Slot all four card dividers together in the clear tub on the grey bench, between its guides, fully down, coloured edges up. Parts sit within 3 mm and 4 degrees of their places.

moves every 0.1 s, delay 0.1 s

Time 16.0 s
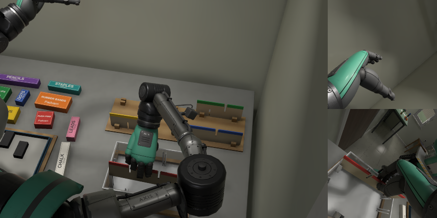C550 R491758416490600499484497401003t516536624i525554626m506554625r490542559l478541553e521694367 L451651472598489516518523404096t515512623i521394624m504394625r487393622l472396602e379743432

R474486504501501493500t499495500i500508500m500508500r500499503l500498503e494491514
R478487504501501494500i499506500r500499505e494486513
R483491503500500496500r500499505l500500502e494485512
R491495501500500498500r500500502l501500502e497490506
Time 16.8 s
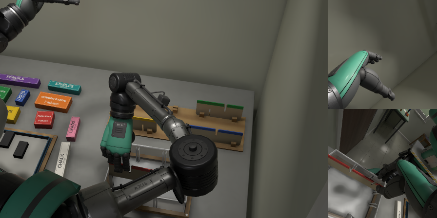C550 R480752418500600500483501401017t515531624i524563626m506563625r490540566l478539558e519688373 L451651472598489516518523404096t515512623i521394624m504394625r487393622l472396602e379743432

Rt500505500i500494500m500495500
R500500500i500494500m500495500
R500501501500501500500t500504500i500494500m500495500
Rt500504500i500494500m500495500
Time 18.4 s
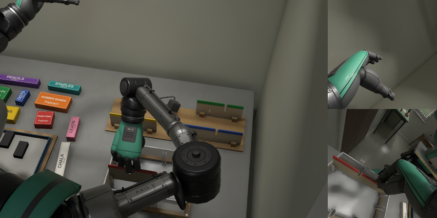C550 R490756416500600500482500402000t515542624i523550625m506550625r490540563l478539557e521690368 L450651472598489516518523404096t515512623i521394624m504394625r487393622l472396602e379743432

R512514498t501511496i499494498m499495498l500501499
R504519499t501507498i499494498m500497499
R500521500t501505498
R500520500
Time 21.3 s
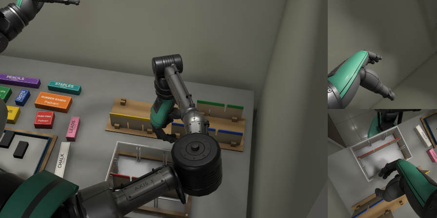C550 R518748442562578502424561476034t515522624i523571626m506572625r490540566l479539560e519683371 L450651472598489516518522404096t515512623i521394624m504394625r487393622l472396602e379742432

R517495520514526492500
R517497521514526493500e497497505
R517498521515525494500e497496506
R517500521516525495500
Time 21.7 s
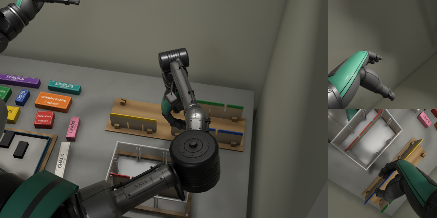C550 R526746451569572492430569516034t515522624i523571626m506572625r490540566l479539560e518682373 L451651472598489516518522404096t515512623i521394624m504394625r487393622l472396602e379742431

R517502521516525496500
R517503522517525497500
R517504522518525497500
R517506522518524498500
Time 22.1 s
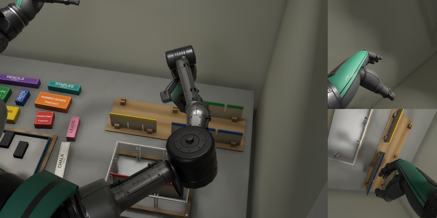C550 R532746458568571484444566550034t515522624i523571626m506572625r490540566l479539560e517683375 L450651472598489516518522404096t515512623i521394624m504394625r487393622l472396602e379742431

R517508522518523499500
R517510523519523500500
R516511523520523501500
R516512523521522502500e497507506
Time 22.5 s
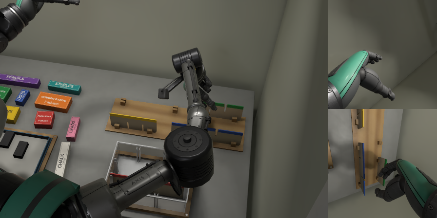C550 R539750469562576480471546584034t515522624i523571626m506572625r490540566l479539560e516688378 L450651472598489516518522404096t515512623i521394624m504394625r487393622l472396602e379742431

R516515523521521503500
R516516523522521504500
R515518523522520505500
R514518521521517504500
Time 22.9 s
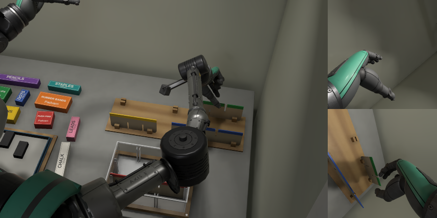C550 R545756478551585486498518598034t515522624i523571626m506572625r490540566l479539560e513692381 L450651472598489516518522404096t515512623i521394624m504394625r487393622l472396602e379742432

R512517517518514504500
R508512512513510503500
R505508508509506502500
R502504504505503501500
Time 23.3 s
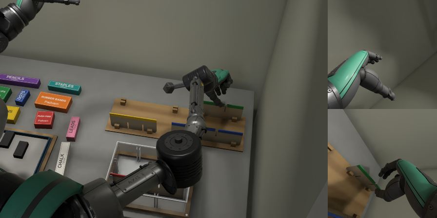C550 R550762485545589496516496599034t515522624i523571626m506572625r490540566l479539560e511698383 L451651472598489516518522404096t515512623i521394624m504394625r487393622l472396602e379742432

hold
hold
R500500500498500500500t500502500i500496500m500497500
R500502500496500501500t500505500i500494500m500495500
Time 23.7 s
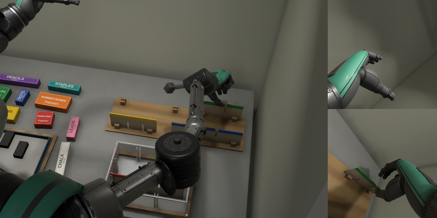C550 R550763486544590498517494598034t515522624i523571626m506572625r490540566l479539560e511698383 L451651472598489516518523404096t515512623i521394624m504394625r487393622l472396602e379742432

R500504500495500501500i500494500m500495500
R501507499495501501500t500504500i500494500m500495500
R500511499496500501500t500503500i500494500m500495500
R500514499497500500500t500503501i500494500m500495500
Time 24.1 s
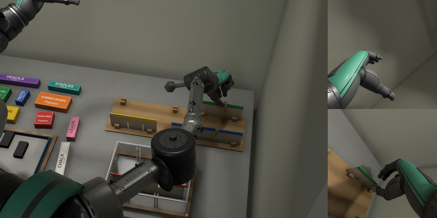C550 R550765486543590492518501598022t515527624i523563626m506565626r490540566l479539560e508700387 L450651472598489516518522404096t515512623i521394624m504394625r487393622l472396602e379742432

R500515499498500500500t500504501i500494500m500495500
R500513500t500505500i500494500m500495500
R500510500t500507500i500493500m500495500
R500506500t500507499i500494499m500494499
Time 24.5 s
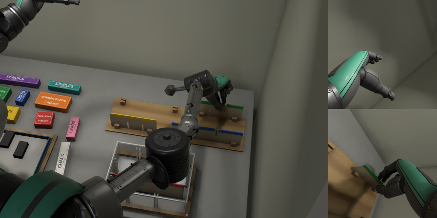C550 R550771485542590489518503598010t515532625i524556626m506559626r490540566l479539560e505703389 L451651472598489516518522404096t515512623i521394624m504394625r487393622l472396602e379742432

Rt500506499m500494499
Rt500506500m500495500
Rt500501500m500501500
Rt500504498i499496499m500500499r500500498l500500499
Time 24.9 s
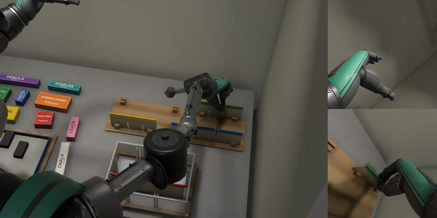C550 R550772486542590490518503598000t515537625i524552626m506553625r490540566l479539560e505703389 L450651472598489516518523404096t515512623i521394624m504394625r487393622l472396602e379742432

Rt501505498r500500497l500500497
Rt501506498i499494498m500498499
R500500499r500500497l501500497
Rm500498500r500500497
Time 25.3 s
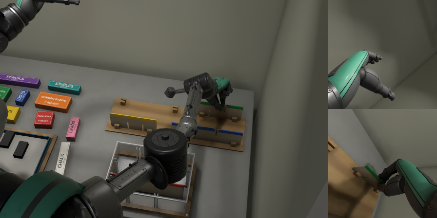C550 R550772486542590490518503598000t515538624i524551626m506553624r490540563l479539557e505703389 L451651472598489516518522404096t515512623i521394624m504394625r487393622l472396602e379742432

Ri499496499l500501498
Rr500501498l500501498
R500497500i498495498
R500494500
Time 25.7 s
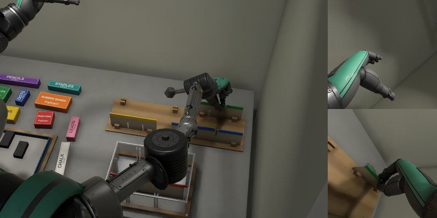C550 R550772485542590490518503598000t515538624i524551626m506552625r491541560l479540554e505703389 L450651472598489516518523404096t515512623i521394624m504394625r487393622l472396602e379742432

R500487500r499501499
R500480500
R500471500
R500467500e508481496
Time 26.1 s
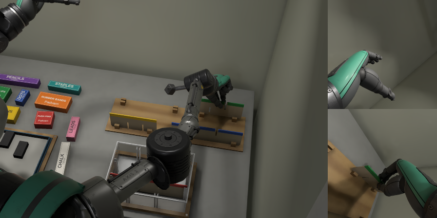C550 R550766485543590490518503598000t515538624i524551625m506553625r490541559l479540554e508700387 L451651472598489516518522404096t515512623i521394624m504394625r487393622l472396602e379742432

R500465500
R500469500
R500476500
R500484500
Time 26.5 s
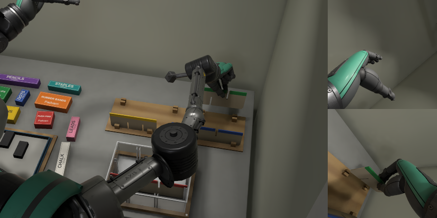C550 R550753486543590490518503598000t515538624i524551625m506553625r490542559l479540554e510693385 L450651472598489516518523404096t515512623i521394624m504394625r487393622l472396602e379743432

R500492500
hold
hold
hold
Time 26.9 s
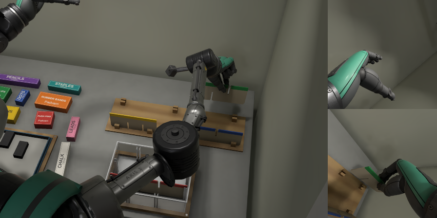C550 R550750486542590490518503598000t515538624i524551625m506553625r490542559l479540554e510692385 L451651472598489516518522404096t515512623i521394624m504394625r487393622l472396602e379743432

R495500495500497500500
R489499490500494500500
R481498482501488500500i499496499m500497498
R473497475501483500500
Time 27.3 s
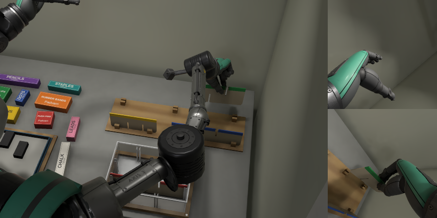C550 R546750482543590494509502600000t515538624i524551626m506553625r490542559l479540554e515691378 L450651473598489516518522404096t515512623i521394624m504394625r487393622l472396602e379743432

R466498467501478500500e525492451
R460497462502475500500e522492449
R458498460502474501500
R458499460501473501500
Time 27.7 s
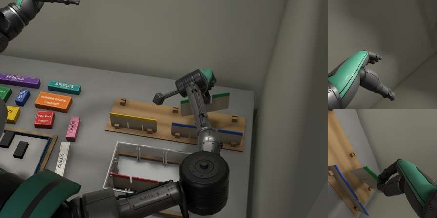C550 R531749468544589511476500597000t515538624i524551626m507552624r490542559l479540554e525689358 L451651472598489516518523404096t515512623i521394624m504394625r487393622l472396602e379742431

R458499461501473501500
R458500462501473501500
R459501461501473502500
R460501461501473502500
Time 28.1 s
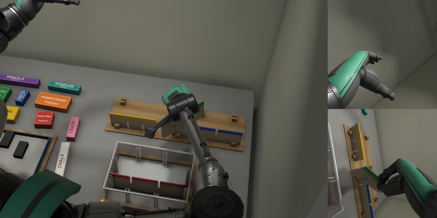C550 R514749453536589528442498581000t515538624i524551626m507552624r490542559l479540554e528689341 L451651472598489516518523404096t515512623i521394624m504394625r487393622l472396602e379742431

R460501461502473502500
R459502462502473502500
R460503463501473502500
R461504464500473502500
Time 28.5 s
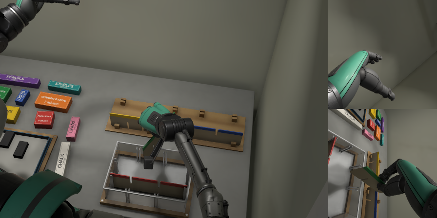C550 R497750438521589541416495554000t515538624i524551626m507552624r490542559l479540554e527691327 L450651472598489516518523404096t515512623i521394624m504394625r487393622l472396602e379742431

R464503467501476502500
R469503472501479502500
R478503479500485502500
R486502487500490501500
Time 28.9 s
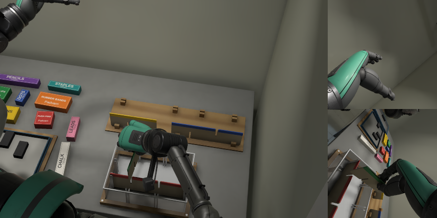C550 R484751426507588546404493528000t515538624i524551626m507552624r490542559l479540554e526692321 L450651472598489516518523404096t515512623i521394624m504394625r487393622l472396602e379742431

R493501494500495501500
hold
hold
hold
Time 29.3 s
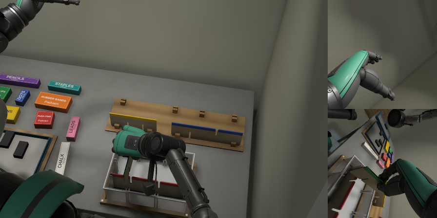C550 R483751425504588547403492523000t515538624i524551626m507552624r490542559l479540554e526692321 L451651472598489516518523404096t515512623i521394624m504394625r487393622l472396602e379742431

R500500500498499500500
R501501501
R501503502497500500500
R501506502496500499500
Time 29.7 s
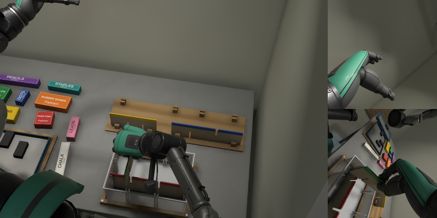C550 R483752425504589545403493523000t515538624i524551626m507552624r490542559l479540554e526692322 L450651472598489516518523404096t515512623i521394624m504394625r487393622l472396602e379742431

R501507502496499499500
R502508501497499500500e502498508
R501508500
R501507501
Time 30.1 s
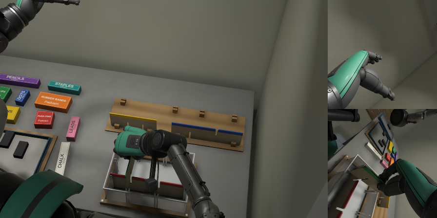C550 R483755425504591541403494522000t515538624i524551626m507552624r490542559l479540554e527692325 L451651472598489516518522404096t515512623i521394624m504394625r487393622l472396602e379743432

R500507500
R500508499
R499507499
R500505500
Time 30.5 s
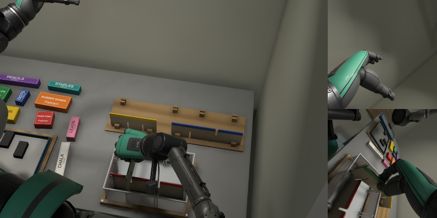C550 R483758425504591541403494522000t515538624i524551626m507552624r490542559l479540554e527693326 L450651472598489516518523404096t515512623i521394624m504394625r487393622l472396602e379743432

R500504501
R500503501
hold
hold
